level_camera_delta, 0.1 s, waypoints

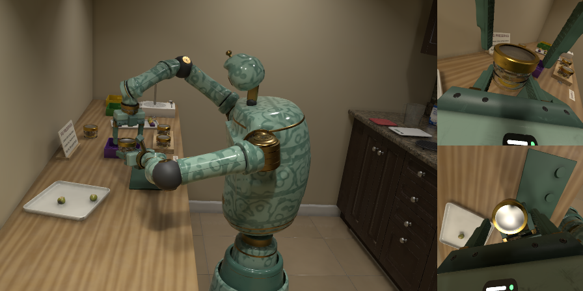R -307 546 1577, -6 99 10, 84 0 54, 88. L -308 599 1578, -65 12 75, 75 -1 66, 62. Base. Camera 1596, 3 32 95, 100 -10 0

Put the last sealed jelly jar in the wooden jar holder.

R499502502490476492500 L500500500500500500490 B500500500
